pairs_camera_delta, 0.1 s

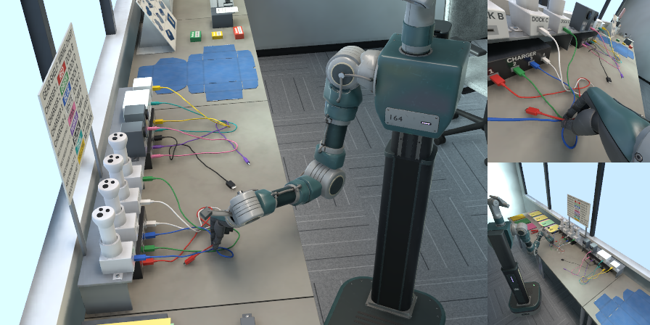R -82 228 1655, -21 86 47, -35 -52 78, 0, tips 15 39 126, 17 52 126, 6 44 67, -10 42 60, -22 41 54. Base. Camera 1168, -5 -82 -57

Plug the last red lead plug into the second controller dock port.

position x=+5 y=+9 z=+4 rotation rx=+0.1 ry=+1.1 rz=+0.6 thumb thumb_x=+0 thumb_y=+9 thumb_z=-3 index index_x=+1 index_y=-8 index_z=-3 middle middle_x=+0 middle_y=+0 middle_z=+0 ring ring_x=+0 ring_y=+0 ring_z=-1 little little_x=+1 little_y=+0 little_z=-1 | base forward=+0 left=+0 turn_left=+0.0
